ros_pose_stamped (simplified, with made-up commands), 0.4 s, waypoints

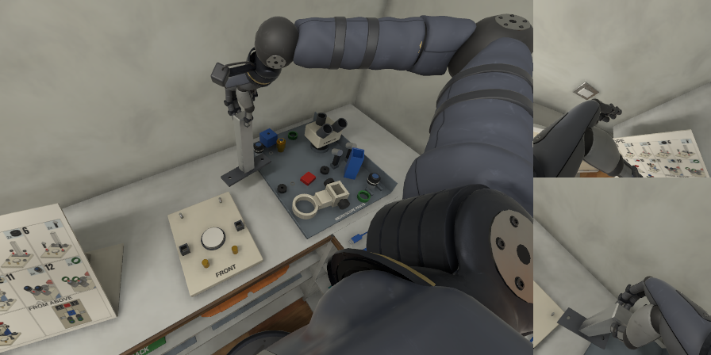R 516 -315 286, -1 0 -100, 100 -1 -1, 22, tips 15 28 124, 24 65 125, 6 66 126, -10 42 56, -22 42 51. L 551 199 443, 0 0 -100, -100 0 0, 96, tips 15 12 123, 21 -106 124, 4 -106 125, -13 -107 122, -28 -104 102. Base. Head -40 50. Camera 110 -50 644, 49 -41 -77, -64 -76 0
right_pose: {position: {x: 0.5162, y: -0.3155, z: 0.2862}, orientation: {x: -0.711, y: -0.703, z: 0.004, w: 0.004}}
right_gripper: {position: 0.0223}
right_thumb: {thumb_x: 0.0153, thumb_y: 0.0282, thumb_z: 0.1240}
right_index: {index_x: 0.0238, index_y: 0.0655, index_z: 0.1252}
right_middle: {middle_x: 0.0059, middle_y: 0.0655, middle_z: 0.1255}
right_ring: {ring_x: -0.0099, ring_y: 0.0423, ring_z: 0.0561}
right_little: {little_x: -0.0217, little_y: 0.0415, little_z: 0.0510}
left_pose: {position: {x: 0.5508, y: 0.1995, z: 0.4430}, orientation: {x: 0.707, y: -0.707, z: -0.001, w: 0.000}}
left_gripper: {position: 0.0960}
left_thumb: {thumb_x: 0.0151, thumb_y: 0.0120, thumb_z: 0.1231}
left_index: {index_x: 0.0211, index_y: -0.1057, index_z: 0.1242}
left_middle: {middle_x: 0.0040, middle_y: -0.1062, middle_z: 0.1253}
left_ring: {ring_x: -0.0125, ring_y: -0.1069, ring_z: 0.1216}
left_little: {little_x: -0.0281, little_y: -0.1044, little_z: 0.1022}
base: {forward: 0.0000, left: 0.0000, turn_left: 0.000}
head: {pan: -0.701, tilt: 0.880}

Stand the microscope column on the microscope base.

right_pose: {position: {x: 0.5309, y: -0.1745, z: 0.2697}, orientation: {x: -0.776, y: -0.631, z: 0.002, w: 0.004}}
right_gripper: {position: 0.0073}
right_thumb: {thumb_x: 0.0183, thumb_y: 0.0544, thumb_z: 0.1147}
right_index: {index_x: 0.0216, index_y: 0.0520, index_z: 0.1210}
right_middle: {middle_x: 0.0057, middle_y: 0.0524, middle_z: 0.1201}
right_ring: {ring_x: -0.0100, ring_y: 0.0422, ring_z: 0.0562}
right_little: {little_x: -0.0209, little_y: 0.0406, little_z: 0.0516}
left_pose: {position: {x: 0.5501, y: 0.2000, z: 0.4433}, orientation: {x: 0.707, y: -0.707, z: 0.000, w: 0.000}}
head: {pan: -0.700, tilt: 0.877}
